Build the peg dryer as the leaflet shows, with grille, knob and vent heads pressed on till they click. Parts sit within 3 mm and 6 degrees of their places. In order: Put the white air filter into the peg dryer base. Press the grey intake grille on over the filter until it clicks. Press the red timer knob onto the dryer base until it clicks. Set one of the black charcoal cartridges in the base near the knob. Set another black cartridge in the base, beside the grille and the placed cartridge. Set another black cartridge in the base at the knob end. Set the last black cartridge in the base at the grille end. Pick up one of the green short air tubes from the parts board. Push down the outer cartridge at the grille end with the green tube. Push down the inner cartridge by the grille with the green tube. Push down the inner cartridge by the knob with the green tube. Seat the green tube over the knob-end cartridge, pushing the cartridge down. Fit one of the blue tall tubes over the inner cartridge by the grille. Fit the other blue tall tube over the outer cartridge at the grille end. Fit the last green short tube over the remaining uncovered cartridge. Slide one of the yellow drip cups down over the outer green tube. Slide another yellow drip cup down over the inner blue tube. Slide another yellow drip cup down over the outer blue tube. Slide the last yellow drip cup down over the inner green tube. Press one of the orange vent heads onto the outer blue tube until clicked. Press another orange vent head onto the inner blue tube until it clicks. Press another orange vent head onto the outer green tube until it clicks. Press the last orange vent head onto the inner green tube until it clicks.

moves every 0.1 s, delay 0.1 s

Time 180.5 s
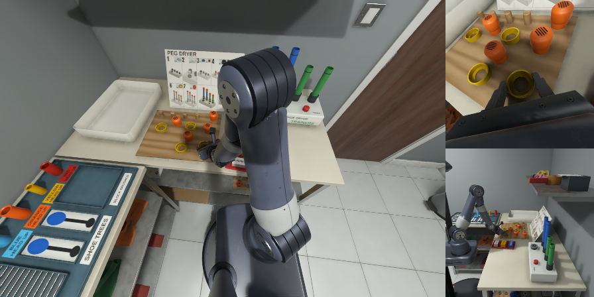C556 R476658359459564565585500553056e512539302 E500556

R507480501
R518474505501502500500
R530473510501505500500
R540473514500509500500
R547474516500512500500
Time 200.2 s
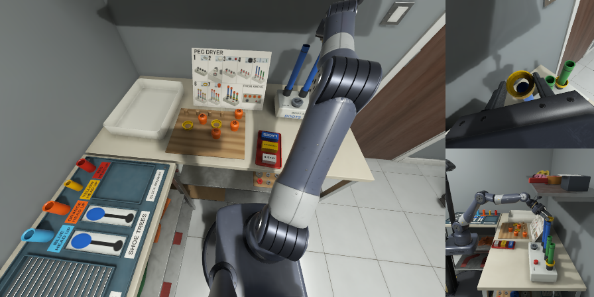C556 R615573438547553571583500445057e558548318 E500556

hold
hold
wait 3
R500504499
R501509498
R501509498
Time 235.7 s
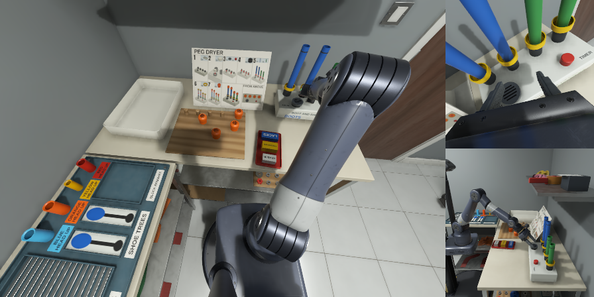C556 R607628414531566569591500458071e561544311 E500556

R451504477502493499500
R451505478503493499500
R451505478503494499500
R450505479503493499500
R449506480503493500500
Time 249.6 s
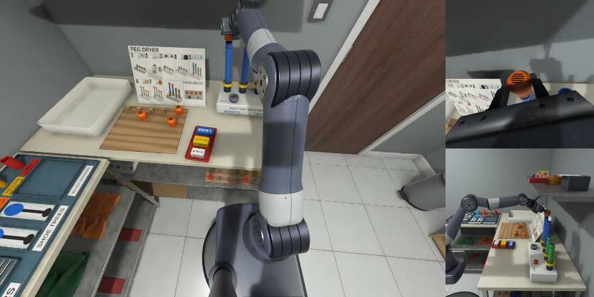C556 R506570451480547586597500523046e530545317 E500556

R501505496
R501505497
R501505499
R501506499
R501507499
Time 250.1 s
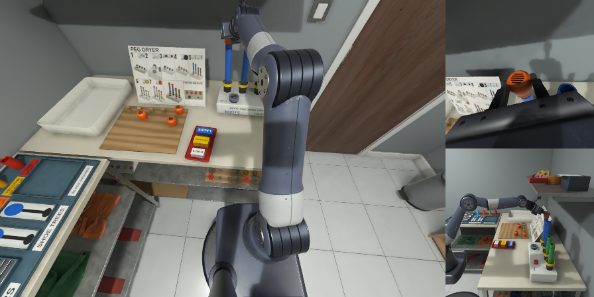C556 R506573450480547586597500523046e530544316 E500556

R500509499
R500512499
R500514499
R501515499498500500500
R501518500
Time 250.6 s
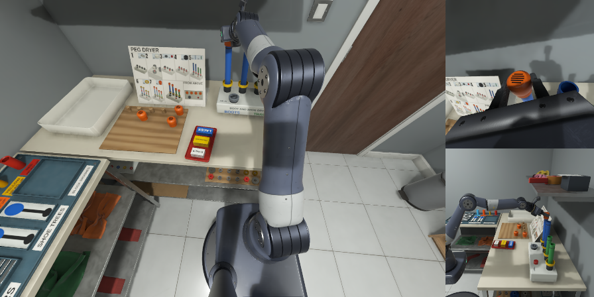C556 R506575450480544587597500523046e530544316 E500556

R500521500
R500521501
R500520501
hold
hold
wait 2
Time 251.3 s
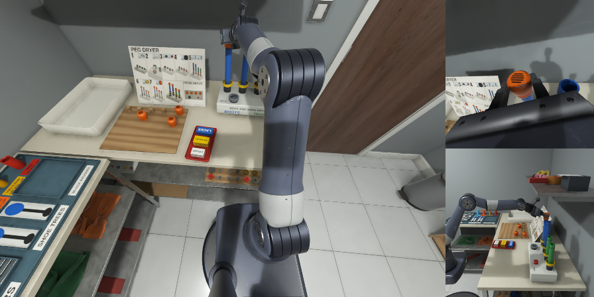C556 R506576450480543588597500523046e530543316 E500556

hold
R500515501
R500511501
R500505501
R500501501
R500500500
hold
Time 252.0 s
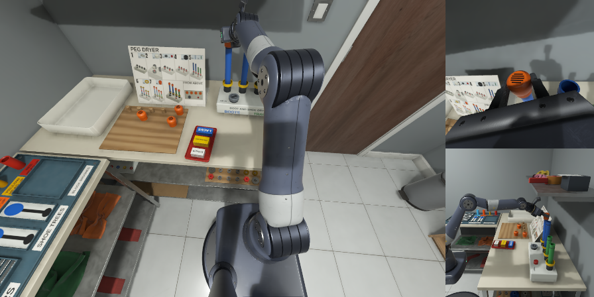C556 R506576450480546586597500523046e530544316 E500556

hold
R501500499500500500516
hold
hold
hold
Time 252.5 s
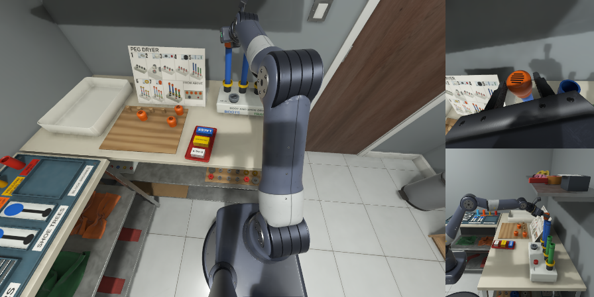C556 R506576450480547586597500523061e530544316 E500556

hold
hold
R501489495
R501480491
R498475487
R493477486500499500500
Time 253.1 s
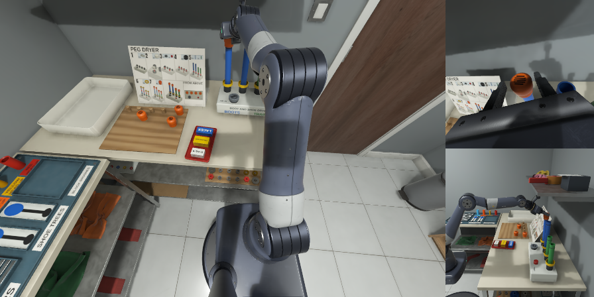C556 R506571448480547586597500523062e530543314 E500556

R485483484499498500500
R477490482499497500500
R470500481500496500500
R464506480500495500500
R460514480500493500500
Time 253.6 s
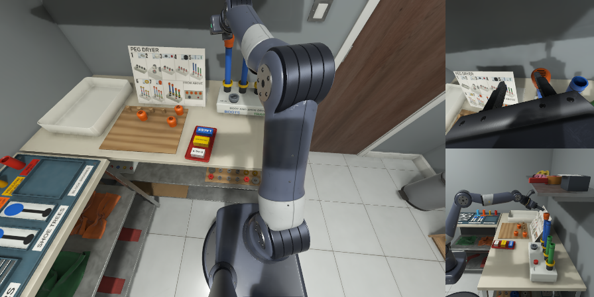C556 R494566439476547585596500528062e527539308 E500556

R458519481500492500500
R456523482499491500500
R456524483499491500500
R457527483499490500500
R457528483500489500500
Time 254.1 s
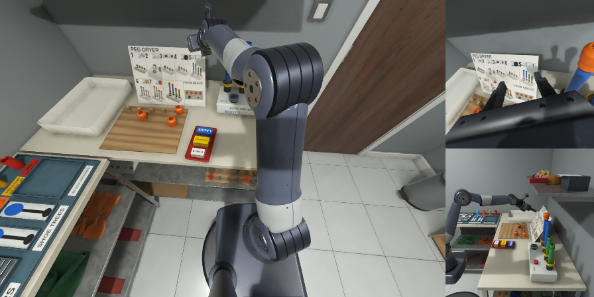C556 R470578429463548579591500542062e522538305 E500556

R458528484500489500500
R458528485499490500500
R458529484499489500500
R458529484500489500500
R460529485500489500500
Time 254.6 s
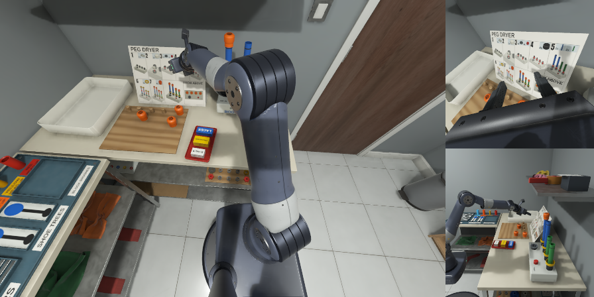C556 R446594421448549570580500560062e514541308 E500556

R460530484499489500500
R461530484499489500500
R461531485500489500500
R461532485500490500500
R462533485500490500500
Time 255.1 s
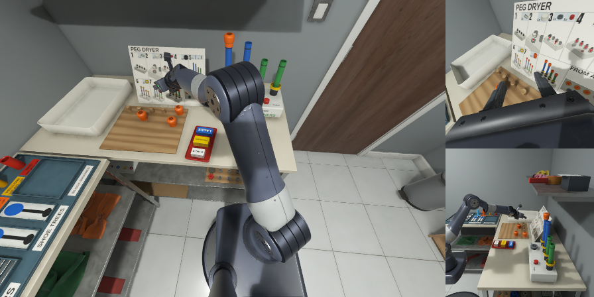C556 R422614413434550556565500576062e503551314 E500556

R463533485500491500500
R464534485500491500500
R466534486500492500500
R468533487500493500500
R474528490500495500500
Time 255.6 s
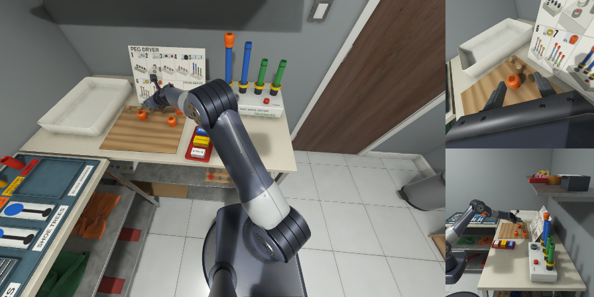C556 R402633406427551545553500585062e491564320 E500556

R479523491500496500500
R486516494500497500500
R490511495
R495506497
R500500498500500500500
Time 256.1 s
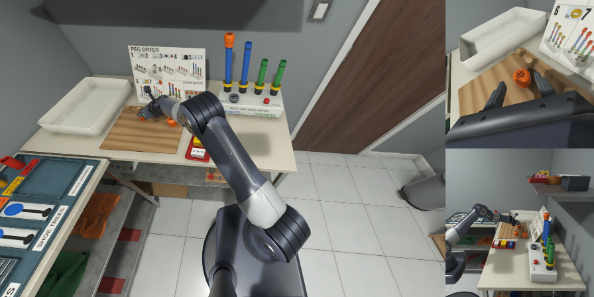C556 R394642403425551542549500587062e486571321 E500556

R502499499
hold
hold
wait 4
R495506503
R488514507
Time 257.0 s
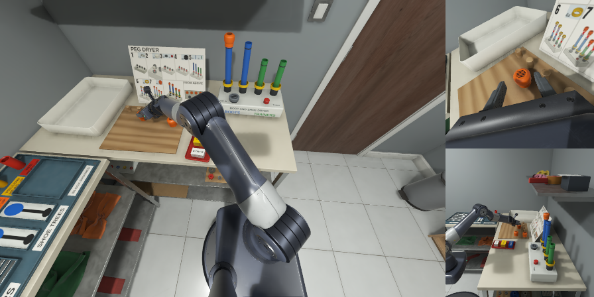C556 R394642403425551542549500587062e486572321 E500556

R485520509
R485519510
R488515508
R491510505
R496504502
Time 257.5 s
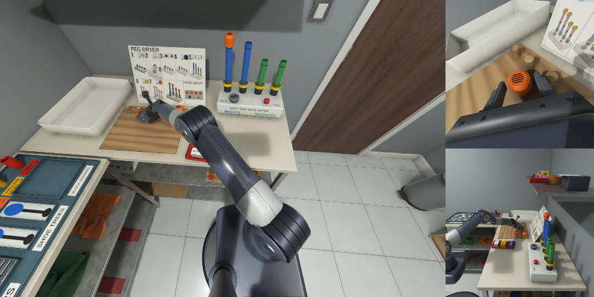C556 R386652408425552542549500587062e481586325 E500556

hold
hold
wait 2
R501499499500500500460
R501499499500500500460
R501498499500500500460
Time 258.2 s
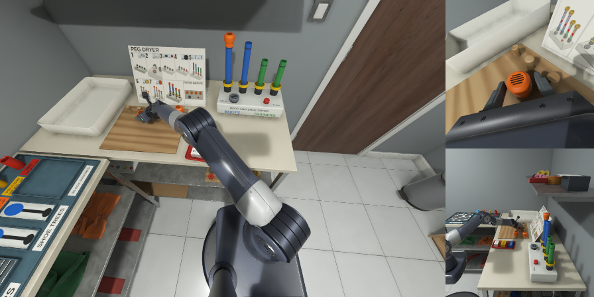C556 R385653409425551542549500587059e480589326 E500556

R501498499500500500460
R501498499500500500490
R501499499500500500490
R501499499500500500490
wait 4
R502488499
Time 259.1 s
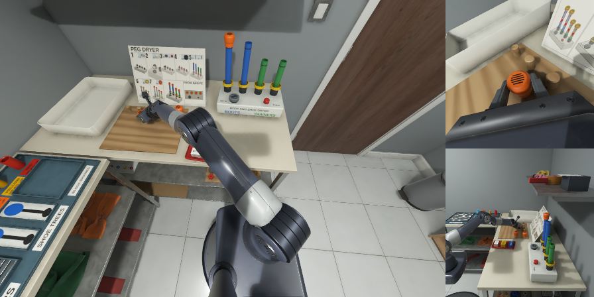C556 R385653409425552541549500587046e480589326 E500556

R505478500
R515471501501501500500
R525469504500503501500
R534465506500505501500
R540466507500506500500
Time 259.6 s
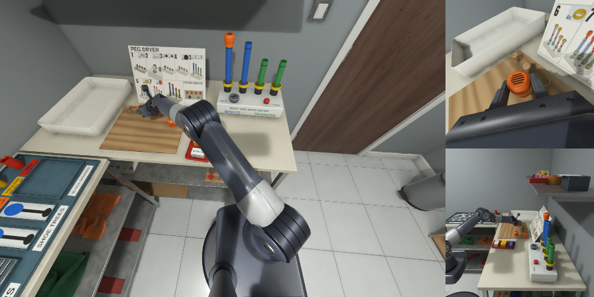C556 R391642410426551543550500586046e484579324 E500556

R543466507500508499500
R544467508500509499500
R543468508500510500500
R544469509500511500500
R545469509500512500500
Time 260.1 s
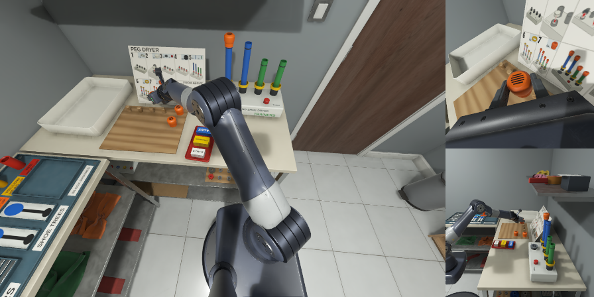C556 R414624414433551554563500578046e497560319 E500556

R546470508500512500500
R547470508500513500500
R547471508500513500500
R548472509500513500500
R548472509500514500500
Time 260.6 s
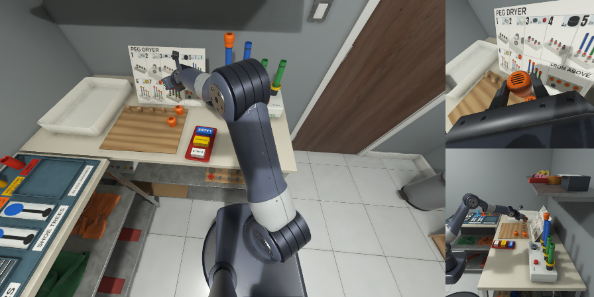C556 R438608419448551568579500561046e508546312 E500556

R548473509500514500500
R549473509500514500500
R551474509500514500500
R551475508500514500500
R550477508500513500500
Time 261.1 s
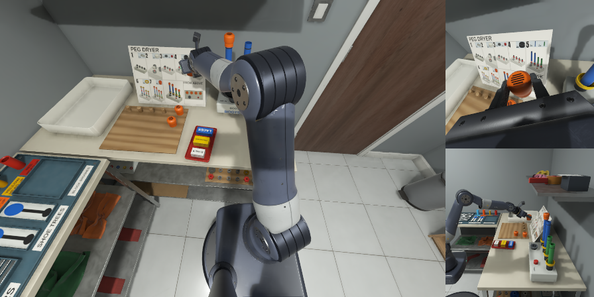C556 R467593425469551580593500536046e519538304 E500556

R551477509500513500500
R551478509500513500500
R551478508500513500500
R551479508500512500500
R550479509500511500500
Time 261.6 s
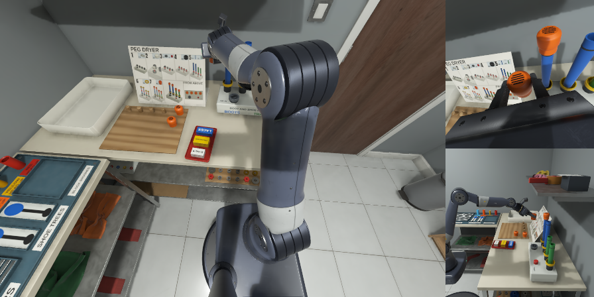C556 R492582429487552585599500515046e525535301 E500556

R551480511500510500500
R550482513500510500500
R545485516500509500500
R539487518500507499500
R532490520501505499500
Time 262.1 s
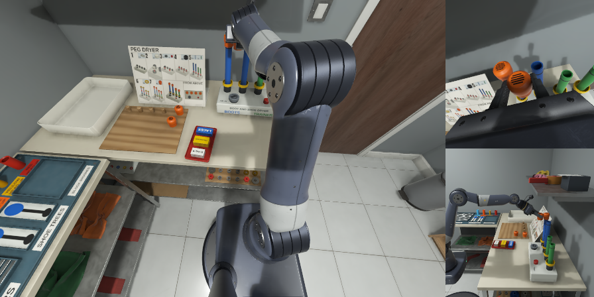C556 R521572437504552585600501495046e531537305 E500556

R524493522501504500500
R513497519
R506500515
R502500507
R501499501
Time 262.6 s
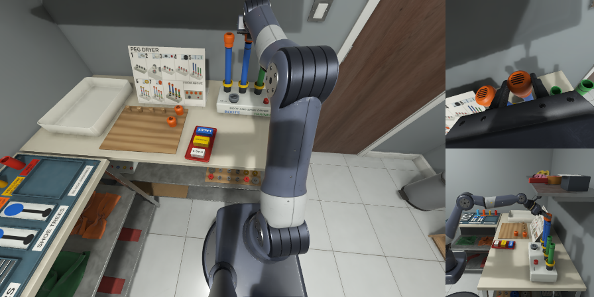C556 R529570447508552585600500490046e532542313 E500556

hold
hold
R500499499
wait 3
R500503500
R499506501
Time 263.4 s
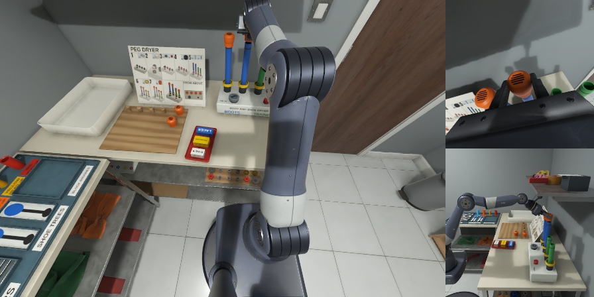C556 R529570448508551585600500490046e532542314 E500556

R499507500
R500505499
R500504499
R501505498
R501507497
